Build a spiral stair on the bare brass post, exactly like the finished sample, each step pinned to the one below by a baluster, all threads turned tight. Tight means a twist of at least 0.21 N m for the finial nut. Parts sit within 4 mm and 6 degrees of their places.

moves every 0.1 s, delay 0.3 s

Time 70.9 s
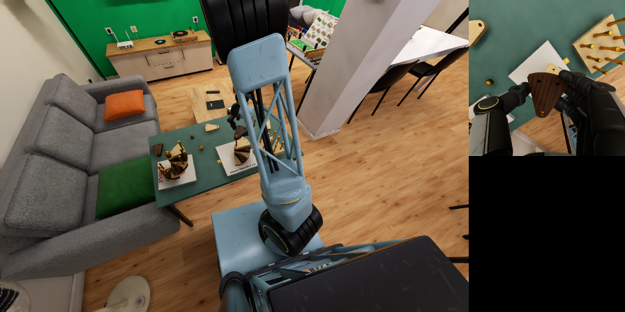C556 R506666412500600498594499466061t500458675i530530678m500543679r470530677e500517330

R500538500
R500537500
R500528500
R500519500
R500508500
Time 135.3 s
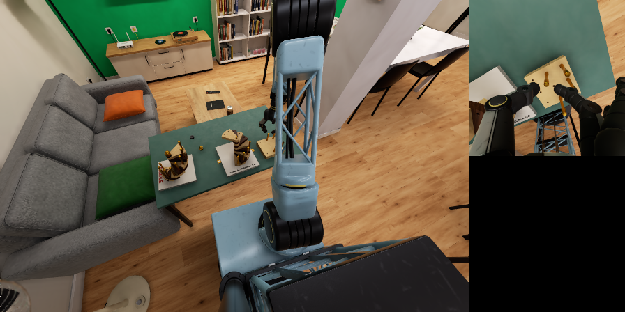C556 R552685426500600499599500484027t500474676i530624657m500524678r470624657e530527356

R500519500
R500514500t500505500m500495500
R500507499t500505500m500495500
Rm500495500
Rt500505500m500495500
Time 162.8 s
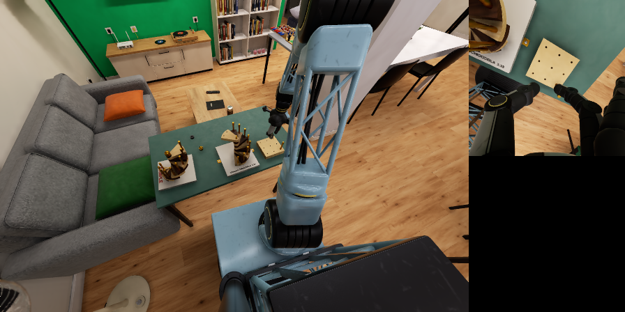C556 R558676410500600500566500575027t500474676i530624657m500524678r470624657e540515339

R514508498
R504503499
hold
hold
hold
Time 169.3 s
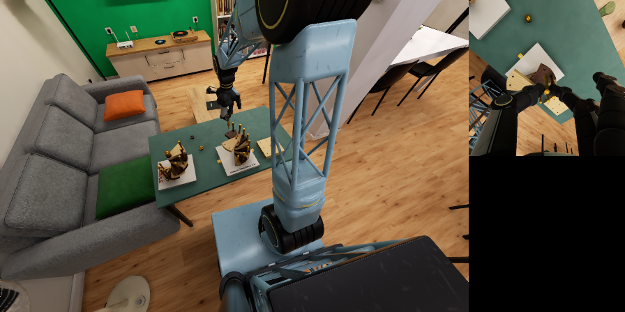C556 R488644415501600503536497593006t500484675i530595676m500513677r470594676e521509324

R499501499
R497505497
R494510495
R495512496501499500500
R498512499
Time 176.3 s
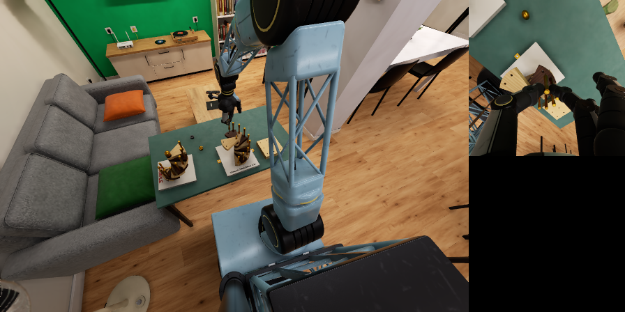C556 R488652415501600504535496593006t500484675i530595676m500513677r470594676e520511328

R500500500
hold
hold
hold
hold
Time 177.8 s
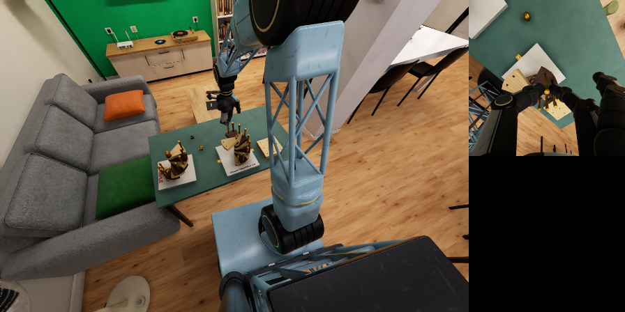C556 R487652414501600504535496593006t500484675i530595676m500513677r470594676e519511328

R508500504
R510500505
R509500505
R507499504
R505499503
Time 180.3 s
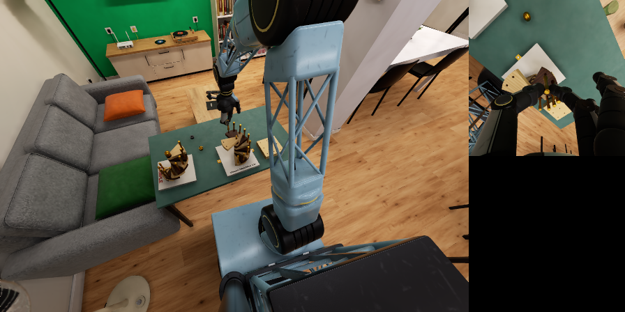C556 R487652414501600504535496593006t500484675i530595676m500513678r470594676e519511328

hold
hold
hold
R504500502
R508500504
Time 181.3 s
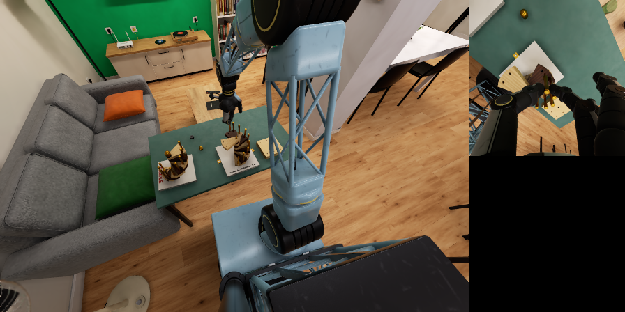C556 R490652416501600505535495593006t500484675i530595676m500513678r470594676e520511328

R496500498
R493500497
R494500497
R494500497
R494499497
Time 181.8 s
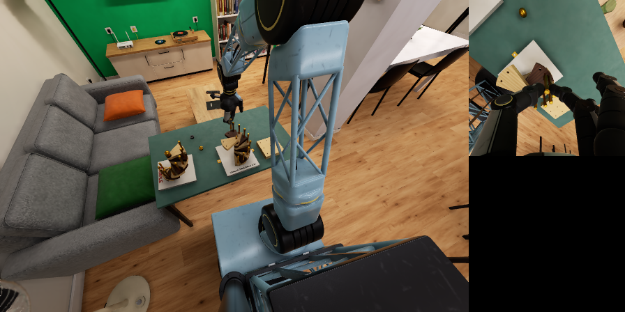C556 R491652416501600505535495593006t500484675i530595676m500513678r470594676e521511329

R494499497
R495500497
R497500497
hold
hold
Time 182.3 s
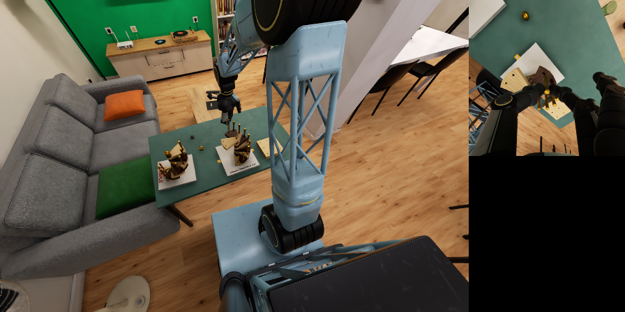C556 R487652415501600505535495593006t500484675i530595676m500513678r470594676e520511328

hold
hold
hold
hold
hold
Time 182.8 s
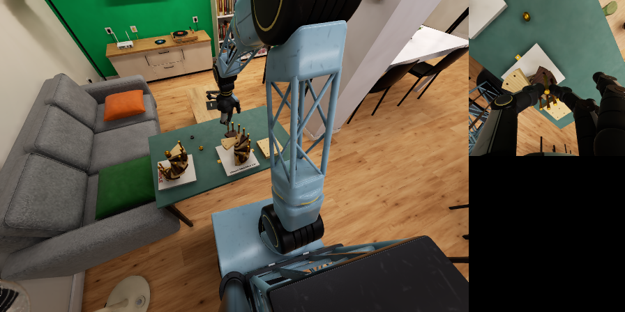C556 R487652414501600505535495593006t500484675i530595676m500513678r470594676e520511327

hold
hold
hold
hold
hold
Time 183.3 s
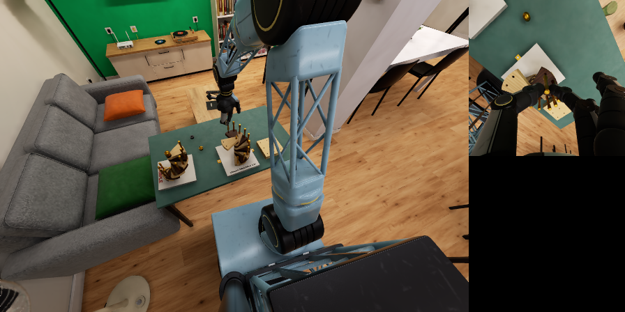C556 R487652414501600505535495593006t500484675i530595676m500513678r470594676e520511328

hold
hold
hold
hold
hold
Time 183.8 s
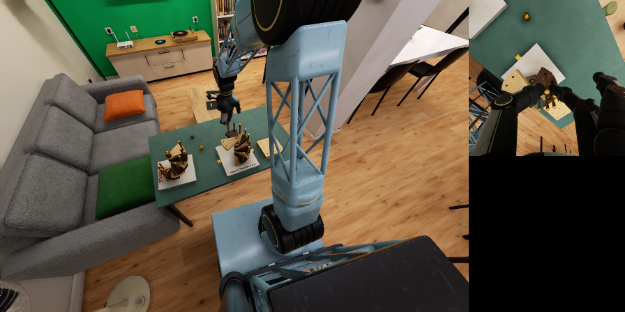C556 R487652414501600505535495593006t500484675i530595676m500513678r470594676e520511328

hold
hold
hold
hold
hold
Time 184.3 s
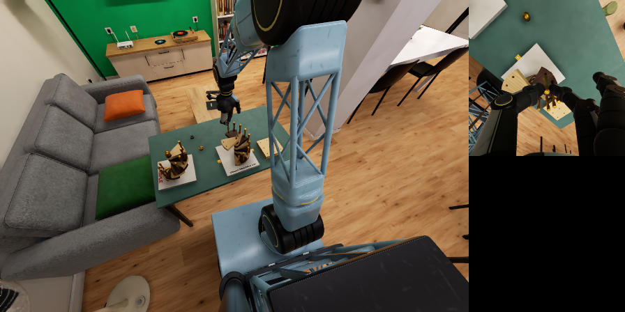C556 R487652414501600505535495593006t500484675i530595676m500513678r470594676e520511328

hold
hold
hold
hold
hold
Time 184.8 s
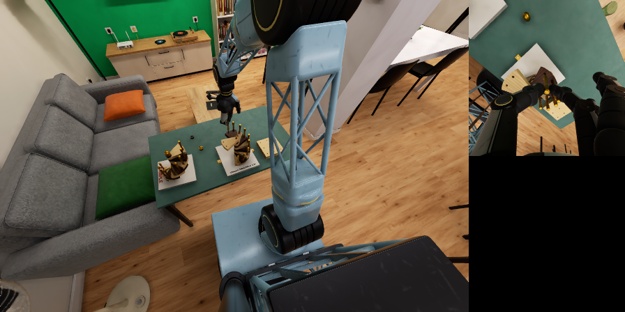C556 R487652414501600505535495593006t500484675i530595676m500513678r470594676e520511328

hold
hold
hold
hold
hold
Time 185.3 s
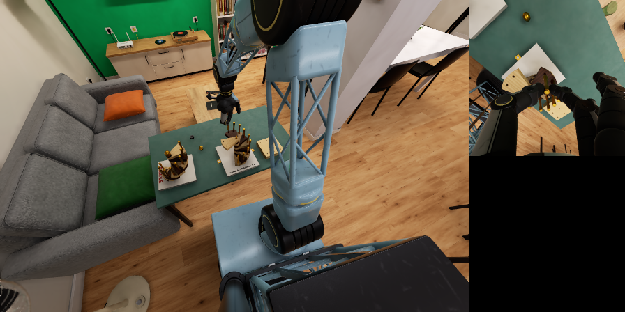C556 R487652414501600505535495593006t500484675i530595676m500513678r470594676e520511328

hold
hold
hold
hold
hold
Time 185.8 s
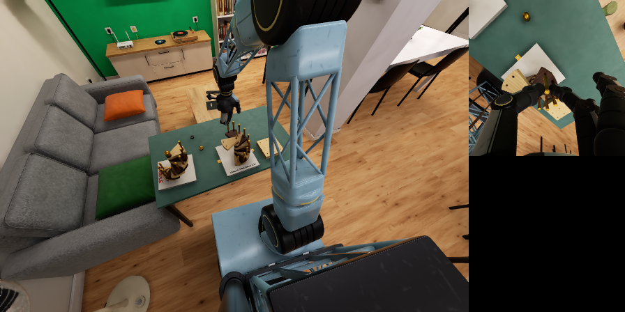C556 R487652414501600505535495593006t500484675i530595676m500513678r470594676e520511328

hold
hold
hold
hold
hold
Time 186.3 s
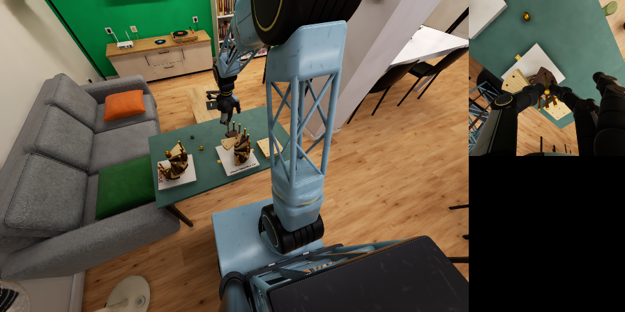C556 R487652414501600505535495593006t500484675i530595676m500513678r470594676e520511328

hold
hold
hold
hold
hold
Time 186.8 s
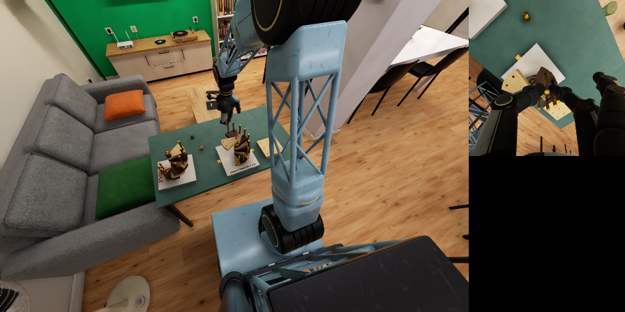C556 R487652414501600505535495593006t500484675i530595676m500513678r470594676e520511328

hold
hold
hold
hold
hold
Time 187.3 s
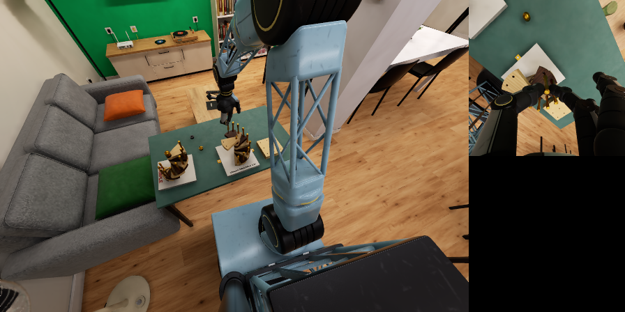C556 R487652414501600505535495593006t500484675i530595676m500513678r470594676e520511328

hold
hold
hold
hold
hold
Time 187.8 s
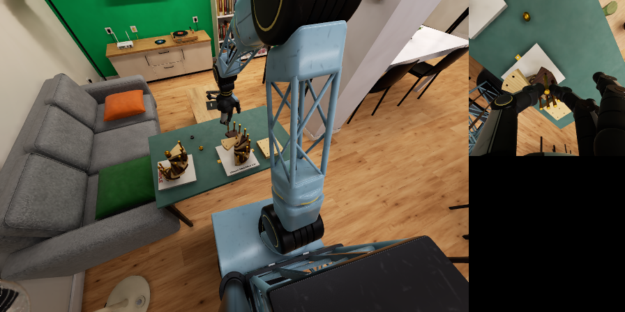C556 R487652414501600505535495593006t500484675i530595676m500513678r470594676e520511328

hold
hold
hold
Rt500516493m500471485
hold
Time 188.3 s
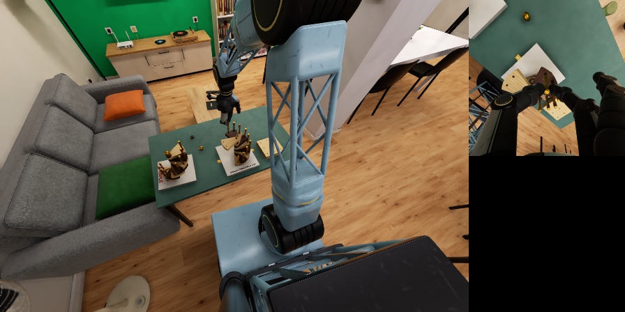C556 R487652414501600505535495593006t500484675i530595676m500513678r470594676e520511328

hold
hold
hold
hold
hold
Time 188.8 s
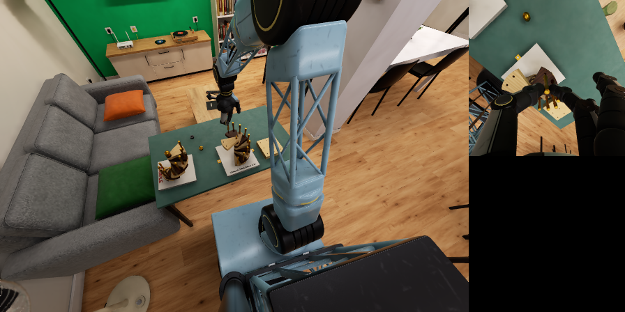C556 R487652414501600505535495593006t500484675i530595676m500513678r470594676e520511328

hold
hold
hold
hold
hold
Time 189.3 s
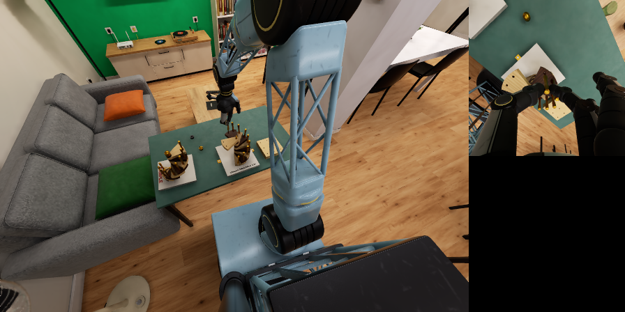C556 R487652414501600505535495593006t500484675i530595676m500513678r470594676e520511328

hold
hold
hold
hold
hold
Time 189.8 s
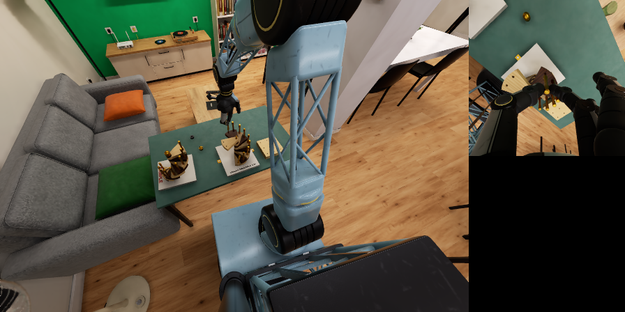C556 R487652414501600505535495593006t500484675i530595676m500513678r470594676e520511328

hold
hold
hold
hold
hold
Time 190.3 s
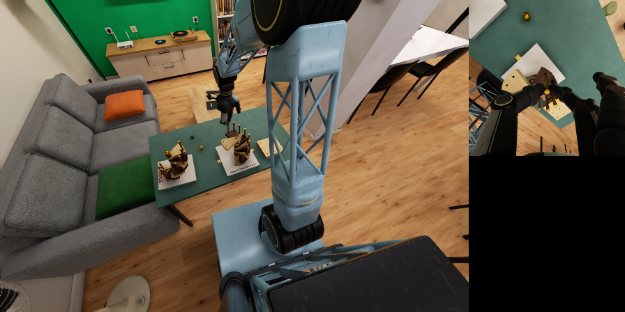C556 R487652414501600505535495593006t500484675i530595676m500513678r470594676e520511328

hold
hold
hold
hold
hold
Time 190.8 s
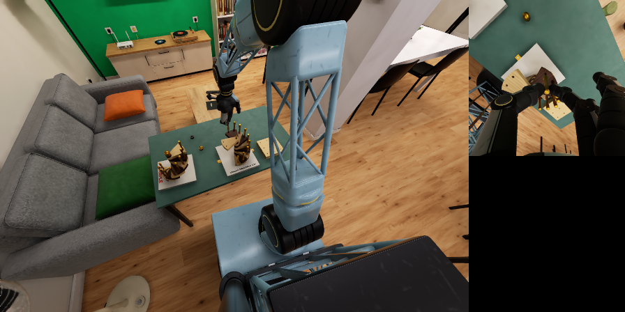C556 R487652414501600505535495593006t500484675i530595676m500513678r470594676e520511328

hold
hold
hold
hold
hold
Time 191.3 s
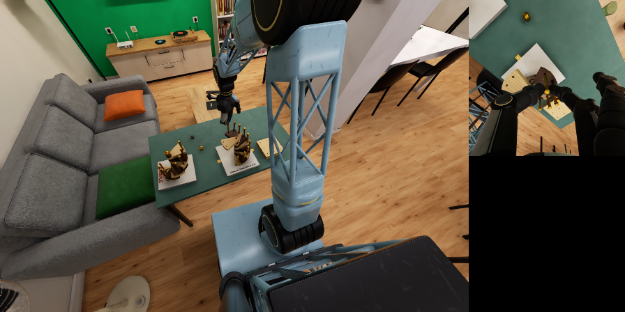C556 R487652414501600505535495593006t500484675i530595676m500513678r470594676e520511328

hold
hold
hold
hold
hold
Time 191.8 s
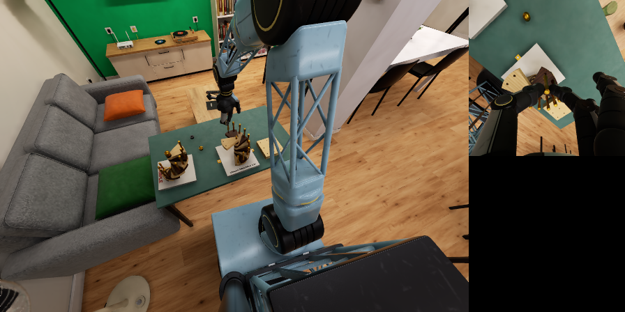C556 R487652414501600505535495593006t500484675i530595676m500513678r470594676e520511328

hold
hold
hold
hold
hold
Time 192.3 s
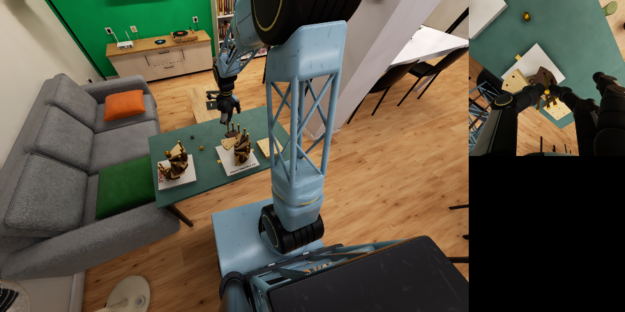C556 R487652414501600505535495593006t500484675i530595676m500513678r470594676e520511328

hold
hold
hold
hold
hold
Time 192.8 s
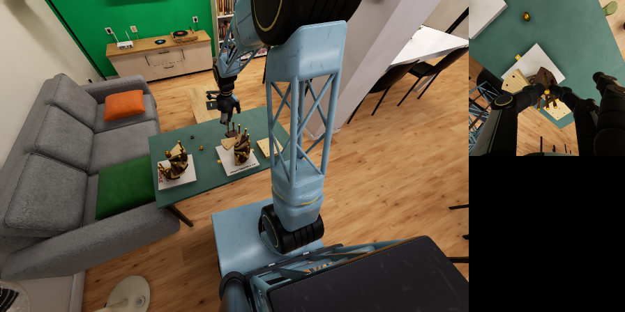C556 R487652414501600505535495593006t500484675i530595676m500513678r470594676e520511328

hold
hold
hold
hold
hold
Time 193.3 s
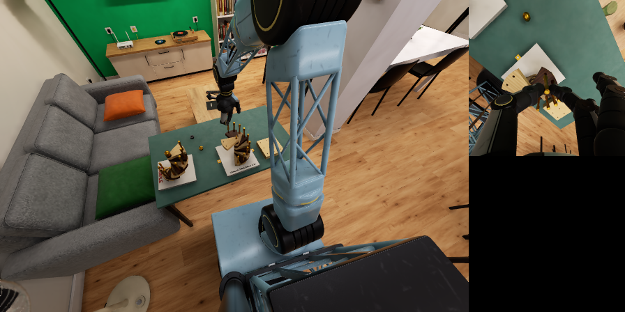C556 R487652414501600505535495593006t500484675i530595676m500513678r470594676e520511328

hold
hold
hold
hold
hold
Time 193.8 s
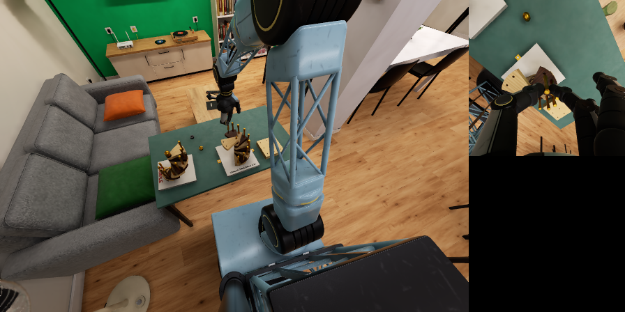C556 R487652414501600505535495593006t500484675i530595676m500513678r470594676e520511328

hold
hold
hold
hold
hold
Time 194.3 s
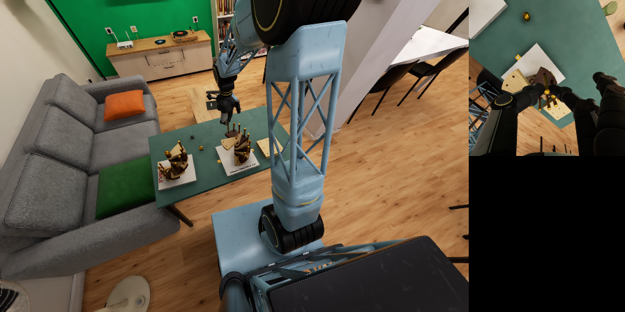C556 R487652414501600505535495593006t500484675i530595676m500513678r470594676e520511328

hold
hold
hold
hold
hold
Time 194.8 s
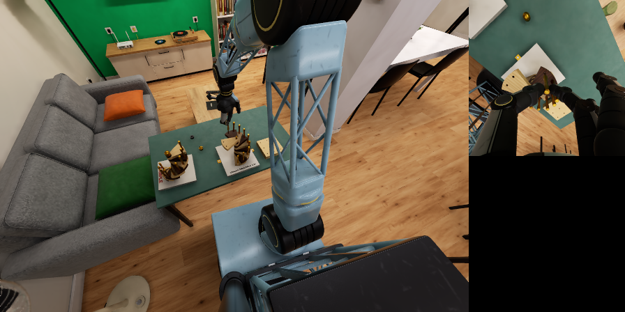C556 R487652414501600505535495593006t500484675i530595676m500513678r470594676e520511328

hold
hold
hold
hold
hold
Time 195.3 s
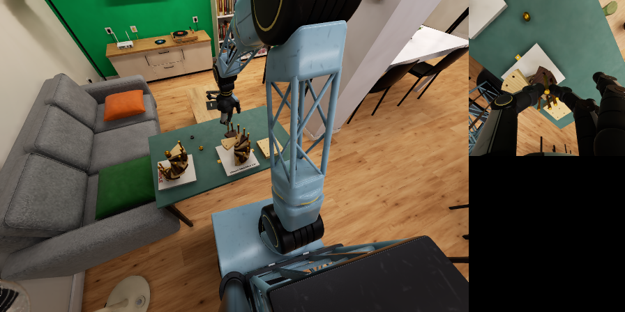C556 R487652414501600505535495593006t500484675i530595676m500513678r470594676e520511328

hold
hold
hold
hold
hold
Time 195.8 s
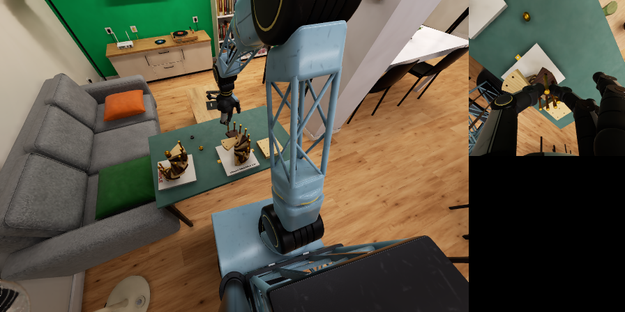C556 R487652414501600505535495593006t500484675i530595676m500513678r470594676e520511328

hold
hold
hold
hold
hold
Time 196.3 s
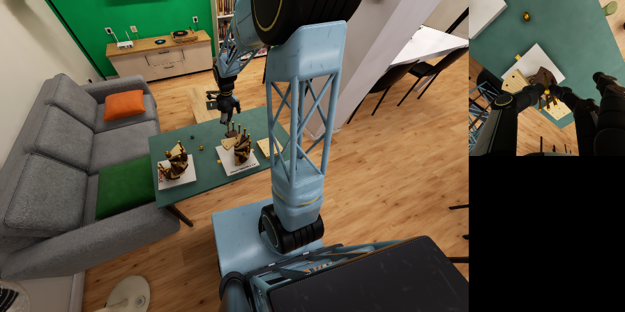C556 R487652414501600505535495593006t500484675i530595676m500513678r470594676e520511328

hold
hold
R500491500
R500482499
R498476491500497500500
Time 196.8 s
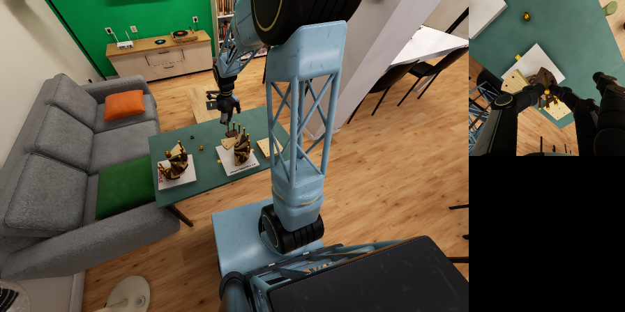C556 R487652414501600505535495593006t500484675i530595676m500513678r470594676e520511328

R494478480500493500500
R489486465500487500500
R485496454500483499500
R487503457500484499500
R490505468500488500500
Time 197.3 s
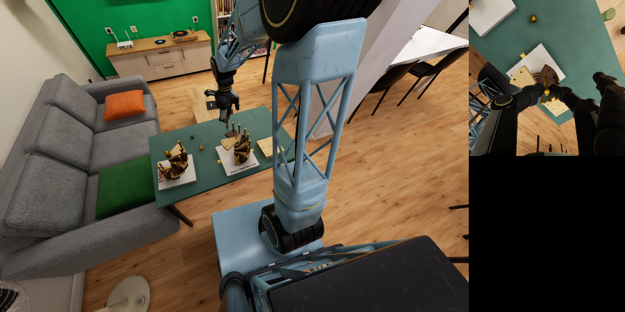C556 R485643409501600505529495596006t500484675i530595676m500513678r470594676e522507321

R496504484
R499502495
R499500500499500500500
R500500500
hold
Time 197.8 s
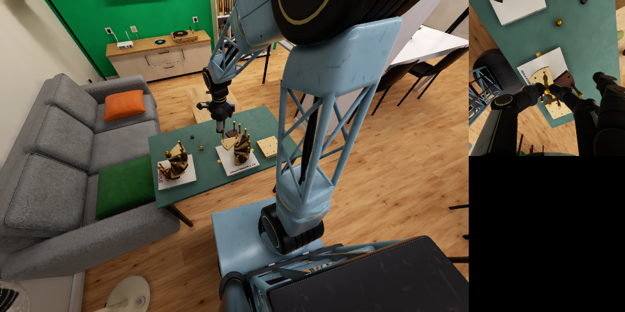C556 R481644393500600506509494599006t500484675i530595676m500513678r470594676e524503310

hold
hold
hold
hold
hold
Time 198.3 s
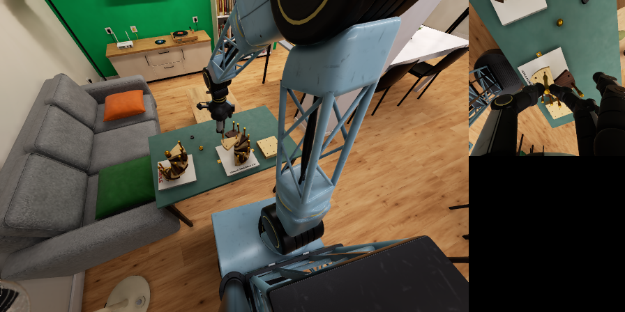C556 R481644393500600505508495599006t500484675i530595676m500513678r470594676e524504310

hold
hold
R500501500
R500505500
R500510500
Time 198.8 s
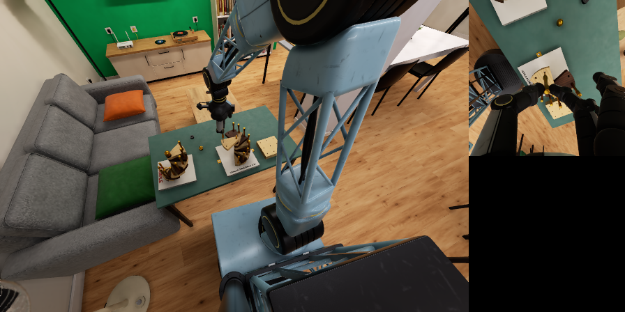C556 R481644393500600505509495599006t500484675i530595676m500513678r470594676e524504310

R500511500
R500509500
R500505499
R501502499
hold
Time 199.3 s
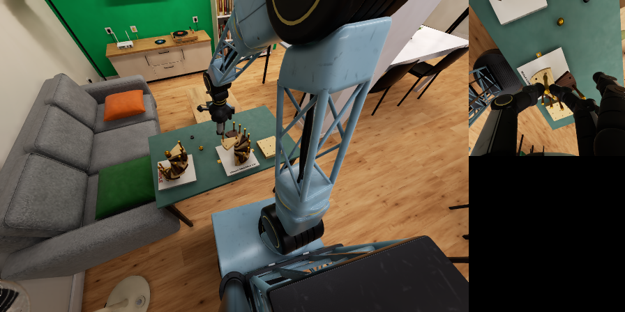C556 R481648393500600505509495599006t500484675i530595676m500513678r470594676e523504312

hold
R500500500
hold
hold
R500504501
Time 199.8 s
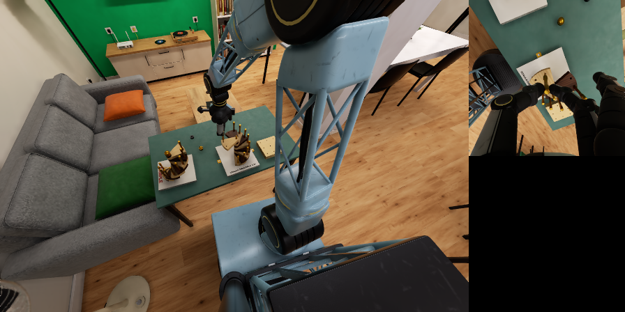C556 R481649393500600505509495599006t500484675i530595676m500513678r470594676e523504312

R499507502500501500500
R498506507500503500500
R498502512501504500500
R498500514501504500500
R499499514500505501500
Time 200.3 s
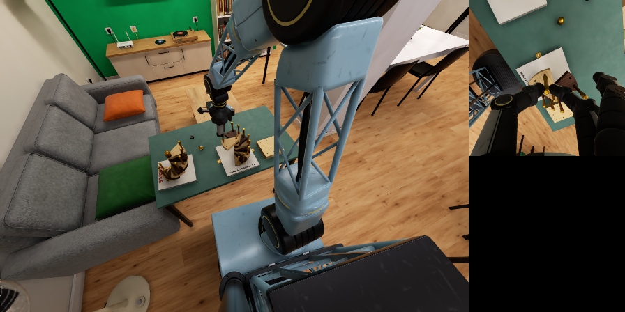C556 R480651393500600505510495599006t500484675i530595676m500513678r470594676e522505314

R500499514500505501500
R502499515500505500500
R502500514500505500500
R503501514500505500500
R504500514501505500500
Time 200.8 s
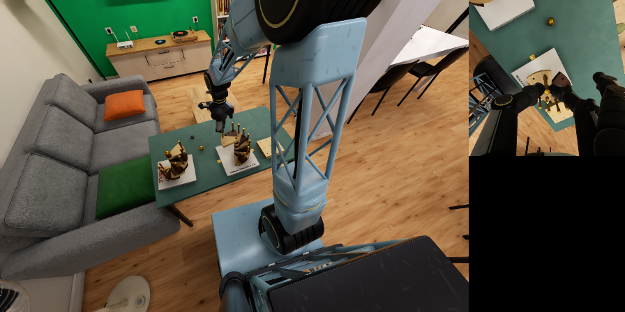C556 R480651401500600506518494598006t500484675i530595676m500513678r470594676e520507318

R506499513501505500500
R506499513500504500500
R507500512500504500500
R507500510500504500500
R507499508501504500500
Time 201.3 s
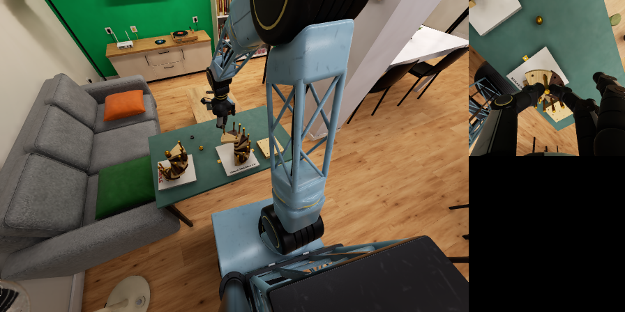C556 R482651408501600506527494596006t500484675i530595676m500513678r470594676e519509323

R506499507501503500500
R506500506500503500500
R506500506500503500500
R506500505500503500500
hold
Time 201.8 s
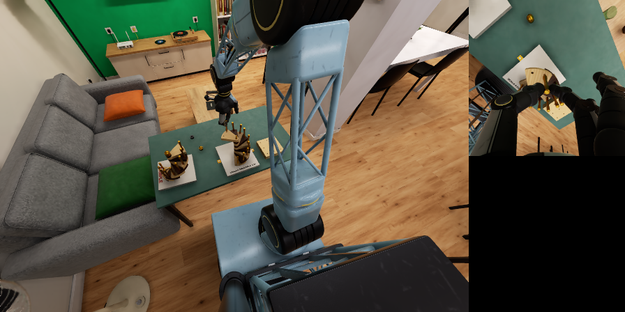C556 R485651412501600506533494594006t500484675i530595676m500513678r470594676e519510325

hold
hold
hold
hold
hold
